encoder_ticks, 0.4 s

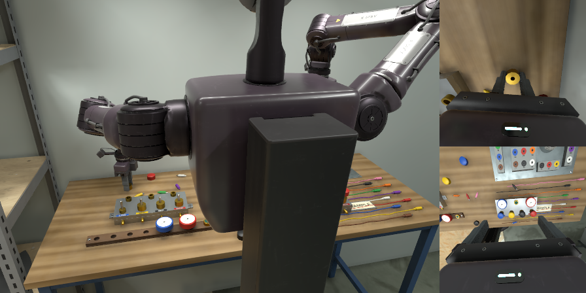R joints -12 132 25 118 -75 39 137, 405 -314 344, 0 0 -100, 0 -100 0, 110. L joints 80 30 -108 42 -67 10 -1, 607 341 16, 0 0 -100, 96 -28 0, 29. Torso joints 777. Base. Camera -478 201 673, 89 -19 -42, -21 -98 1
1907,3551,2338,3385,1195,2496,3610,110,2954,2391,823,2524,1281,2167,2038,29,777,0,0,2048

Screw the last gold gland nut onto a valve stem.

1908,3550,2338,3386,1195,2496,3611,110,2968,2403,829,2547,1268,2161,2043,23,777,0,0,2048
